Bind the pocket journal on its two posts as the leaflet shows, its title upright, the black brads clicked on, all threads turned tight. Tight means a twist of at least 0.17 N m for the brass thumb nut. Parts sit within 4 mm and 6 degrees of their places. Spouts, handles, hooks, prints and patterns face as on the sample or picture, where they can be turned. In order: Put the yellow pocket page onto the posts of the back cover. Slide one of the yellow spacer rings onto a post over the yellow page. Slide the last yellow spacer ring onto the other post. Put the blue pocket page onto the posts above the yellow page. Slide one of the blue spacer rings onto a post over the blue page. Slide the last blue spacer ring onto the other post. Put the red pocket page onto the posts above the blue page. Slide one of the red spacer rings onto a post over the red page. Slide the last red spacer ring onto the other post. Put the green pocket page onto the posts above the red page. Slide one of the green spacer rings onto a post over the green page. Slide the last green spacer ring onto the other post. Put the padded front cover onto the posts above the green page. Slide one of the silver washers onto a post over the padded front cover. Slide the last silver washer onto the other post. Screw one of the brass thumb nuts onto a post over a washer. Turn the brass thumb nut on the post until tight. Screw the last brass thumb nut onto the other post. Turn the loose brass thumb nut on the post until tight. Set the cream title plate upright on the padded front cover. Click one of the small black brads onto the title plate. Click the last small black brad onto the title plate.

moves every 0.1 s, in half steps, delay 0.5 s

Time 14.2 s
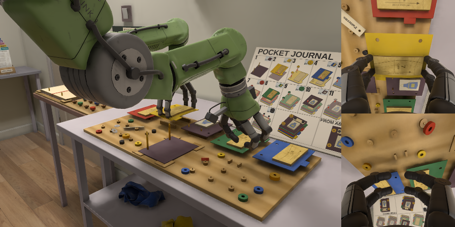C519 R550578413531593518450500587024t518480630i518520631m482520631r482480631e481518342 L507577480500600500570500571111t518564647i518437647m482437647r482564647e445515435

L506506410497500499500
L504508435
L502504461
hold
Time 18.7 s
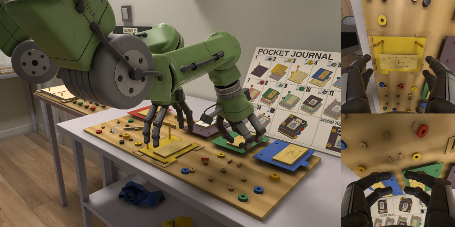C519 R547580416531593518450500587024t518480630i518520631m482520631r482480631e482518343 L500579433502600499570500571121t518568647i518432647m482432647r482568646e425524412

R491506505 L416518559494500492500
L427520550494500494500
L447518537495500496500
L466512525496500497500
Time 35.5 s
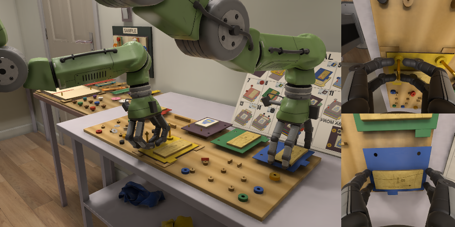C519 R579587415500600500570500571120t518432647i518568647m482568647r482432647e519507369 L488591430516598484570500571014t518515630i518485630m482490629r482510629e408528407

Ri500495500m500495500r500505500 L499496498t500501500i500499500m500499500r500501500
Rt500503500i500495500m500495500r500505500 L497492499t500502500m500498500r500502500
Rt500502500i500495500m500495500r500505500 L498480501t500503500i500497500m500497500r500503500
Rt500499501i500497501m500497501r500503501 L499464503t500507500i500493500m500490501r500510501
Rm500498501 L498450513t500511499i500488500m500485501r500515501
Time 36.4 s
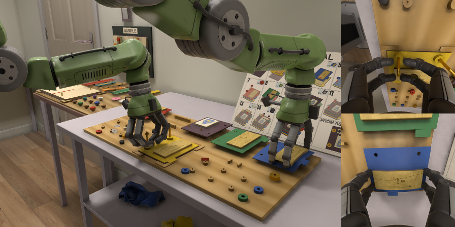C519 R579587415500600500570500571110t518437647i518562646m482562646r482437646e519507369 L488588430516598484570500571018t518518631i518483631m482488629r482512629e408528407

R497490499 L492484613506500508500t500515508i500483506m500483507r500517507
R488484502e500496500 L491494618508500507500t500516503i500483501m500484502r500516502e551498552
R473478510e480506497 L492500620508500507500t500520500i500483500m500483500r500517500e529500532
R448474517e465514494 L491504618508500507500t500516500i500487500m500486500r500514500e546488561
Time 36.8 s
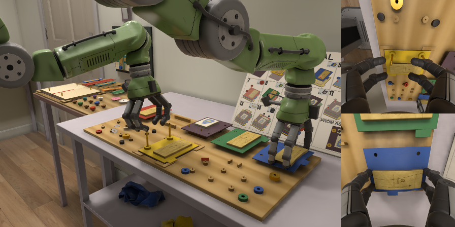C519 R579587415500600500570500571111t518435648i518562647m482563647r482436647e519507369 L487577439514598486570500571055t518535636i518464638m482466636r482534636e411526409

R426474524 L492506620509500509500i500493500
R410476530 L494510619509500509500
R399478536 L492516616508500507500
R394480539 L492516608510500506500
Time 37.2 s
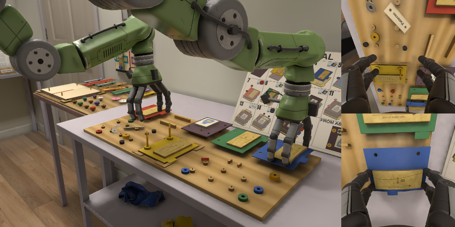C519 R578585415500600500570500571111t518435648i518562647m482563647r482436647e518507369 L486574463510599490570500571098t518555647i518442647m482444647r482557647e421525418

R391482538 L494514594510500506500
R391482538501502502500 L497510570
R393484537 L498508547505500502500
R393484537 L498504522
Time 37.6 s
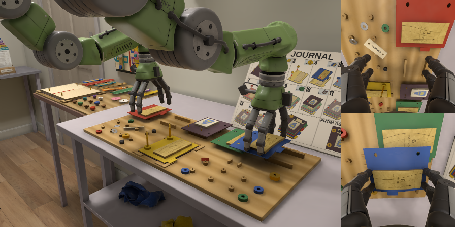C519 R562580421501600500570499571111t518435648i518562647m482563647r482436647e508510367 L484576489504600495570501571120t518568647i518432647m482432647r482568647e430521432

R394486534
R402486532
R415490527
R437492522
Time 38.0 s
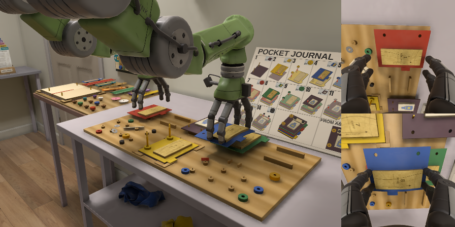C519 R539576430501600500571499571111t518435648i518562647m482563647r482436647e497513365 L483579507500600498570501571120t518568647i518432647m482432647r482568647e436515445

R458494515
R480496506
hold
hold
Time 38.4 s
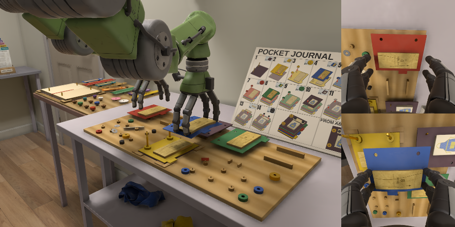C519 R518573437501600500571499571111t518435648i518562647m482563647r482436647e489514365 L483579509500600500570500571120t518568647i518432647m482432647r482568647e437514447

R501498497
hold
hold
L501498497
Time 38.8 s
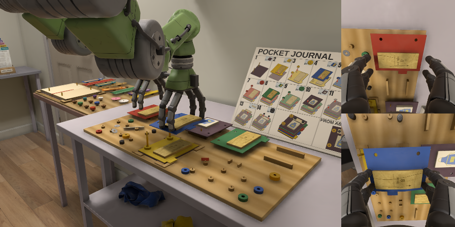C519 R510572440500600500571500571111t518435648i518562647m482563647r482436647e487514366 L483579509500600500570500571120t518568647i518432647m482432647r482568647e437514447

R501500497
hold
R501498497
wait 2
R494498492
R488498486
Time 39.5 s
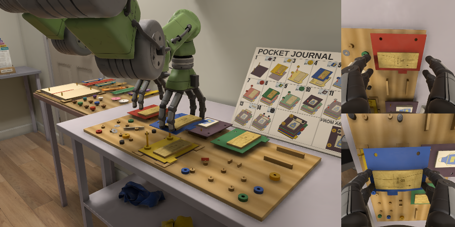C519 R511573440500600500571500571111t518435648i518562647m482563647r482436647e487514366 L483579509500600500570500571120t518568647i518432647m482432647r482568647e437514447

R481498478
R476498472
R472500469
R473502471
R480506479
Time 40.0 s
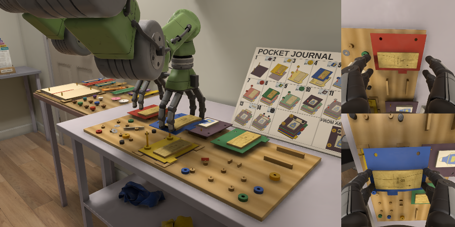C519 R510572439500600500571500571111t518435648i518562647m482563647r482436647e486515366 L483579509500600500570500571120t518568647i518432647m482432647r482568647e437514447

R488508486
R494508492498500501500
R496506497
R499504498
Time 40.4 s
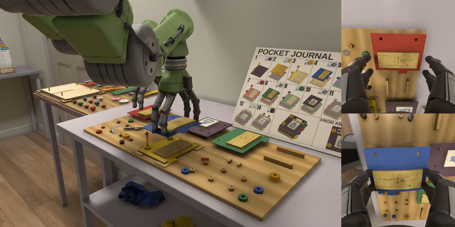C519 R505572434500600501571499571111t518435648i518562647m482563647r482436647e484516360 L483579509500600500570500571120t518568647i518432647m482432647r482568647e437514447

R499504498
R501506497
R499510498
R498520496
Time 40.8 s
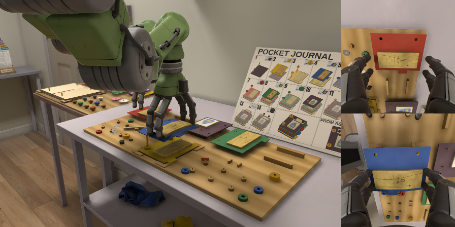C519 R503574432500600500571500571111t518435648i518562647m482563647r482436647e483517357 L483579509500600500570500571120t518568647i518432647m482432647r482568647e437514447

R498528496
R501536497
R501540497
R499534498
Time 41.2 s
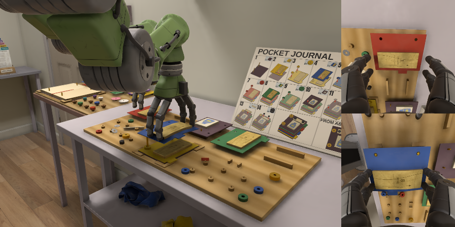C519 R503575432500600500571500571111t518435648i518562647m482563647r482436647e483517357 L483579509500600500570500571120t518568647i518432647m482432647r482568647e437514447

R499522498
R499510498
hold
hold
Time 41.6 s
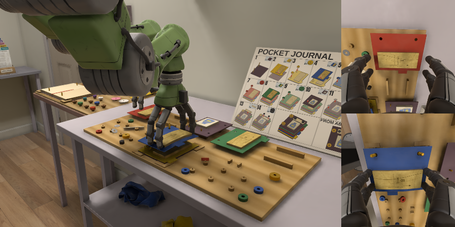C519 R503582432500600500571500571111t518435648i518562647m482563647r482436647e483519357 L483579509500600500570500571120t518568647i518432647m482432647r482568647e437514447

hold
Ri500499500
R501496497t500499499i500501500m500501500r500500501
R501494497t500497499i500504500m500504500r500497500
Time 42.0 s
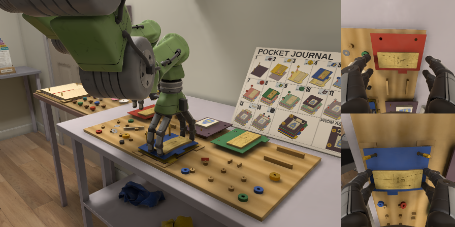C519 R502587432500600500571500571111t518435648i518562647m482563647r482436647e483520357 L483579509500600500570500571120t518568647i518432647m482432647r482568647e437514447

R499488498i500505500m500505500r500496500
R499478498e501490502
R499472498e501488502
R499478498e501492502
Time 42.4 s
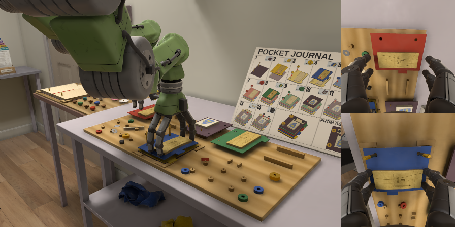C519 R502586432500600500571500571112t518435647i518563647m482563647r482436647e483520357 L483579509500600500570500571120t518568647i518432647m482432647r482568647e437514447

Re501498502
hold
hold
R501498497t500508500i500495500m500495500r500505500
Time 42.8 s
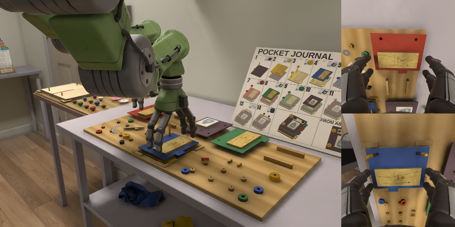C519 R503583432500600500571500571119t518432647i518568647m482568647r482432647e483520357 L483579509500600500570500571120t518568647i518432647m482432647r482568647e437514447

R502494495499500498500t500513500i500489500m500489500r500511500
R502494492499498498500t500512500i500489500m500489500r500511500
R502494487499496498500t500507500i500489500m500489500r500511500
R505494484499496498500t500504500i500489500m500489500r500511500
R506496481498494496500t500503500i500489500m500489500r500511500
R507498478496492497500t500505500i500489496m500489496r500511496
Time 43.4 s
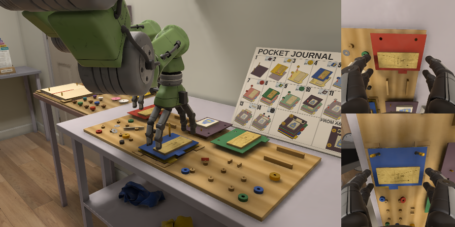C519 R502581432500600500571500571116t518434647i518567647m482567647r482433647e483519357 L483579509500600500570500571120t518568647i518432647m482432647r482568647e437513447

R507498476496492497500t500507500i500489491m500489491r500512491
R509498475497492495500t500508498i500488485m500488485r500513485
R510500472497492495500t500508495i500489488m500489488r500511488
R511502469495490496500t500508492i500489493m500489493r500510493
